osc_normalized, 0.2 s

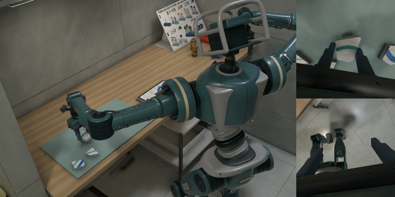R 293 -253 265, 0 0 -100, 0 -100 0, 110. L 291 583 56, 0 0 -100, 49 -87 0, 46. Base. Camera -832 646 1033, 76 -27 -59, -37 -93 -6

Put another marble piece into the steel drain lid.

[0.000, 0.000, 0.000, 0.000, 0.000, 0.000, -1.00, 0.118, -0.282, 0.019, -0.002, 0.003, -0.043, 0.28, 0.000, 0.000, 0.000]
